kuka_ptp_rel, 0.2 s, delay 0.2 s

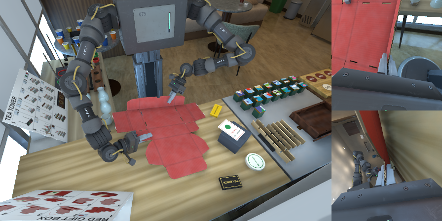R joints 66 32 -106 52 -23 74 -53, 551 -179 78, -24 94 -24, 0 -25 -97, 3. L joints 65 28 -119 130 -5 -52 -131, 341 4 67, 30 -64 -71, -95 -12 -30, 3. Torso joints 784. Base. Camera 1017 -266 787, -63 23 -74, 34 94 1

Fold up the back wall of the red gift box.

R: PTP_REL {A1 0.26, A2 -0.18, A3 -0.87, A4 -0.13, A5 1.74, A6 0.14, A7 -2.42}
R: GRIP(0.0)
L: PTP_REL {A1 1.21, A2 -1.15, A3 -0.45, A4 -0.03, A5 -1.95, A6 -0.89, A7 3.34}
L: GRIP(0.0)
